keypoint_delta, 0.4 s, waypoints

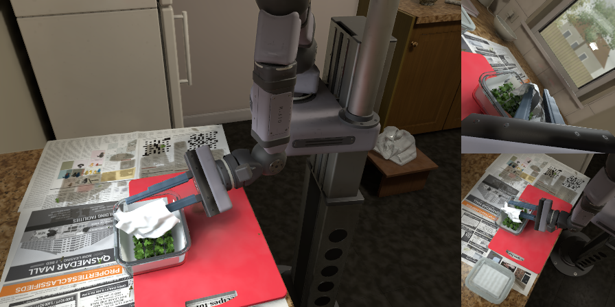R -175 479 495, -91 14 -39, -37 -70 61, 26. Camera 570, 0 58 81, 100 0 0

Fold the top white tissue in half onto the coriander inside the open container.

R501503498498497503502503498
